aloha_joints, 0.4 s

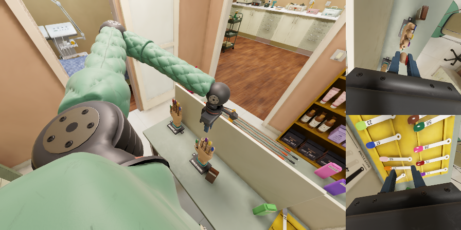R joints 56 65 -91 127 -121 74 -22, 515 -294 954, 0 0 -100, -100 3 0, 38. L joints 100 70 -117 139 78 -76 -10, 493 296 1148, 0 0 -100, -99 -16 0, 18. Torso joints 917. Base. Head 53 46. Camera 108 66 1677, 41 55 -72, 80 -60 0
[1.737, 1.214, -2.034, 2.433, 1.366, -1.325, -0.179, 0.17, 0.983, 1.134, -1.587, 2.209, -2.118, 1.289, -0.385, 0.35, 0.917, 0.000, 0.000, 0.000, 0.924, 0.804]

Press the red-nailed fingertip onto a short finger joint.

[1.666, 1.202, -2.110, 2.401, 1.240, -1.249, -0.321, 0.00, 0.984, 1.133, -1.587, 2.211, -2.118, 1.290, -0.383, 0.35, 0.916, 0.000, 0.000, 0.001, 0.923, 0.802]
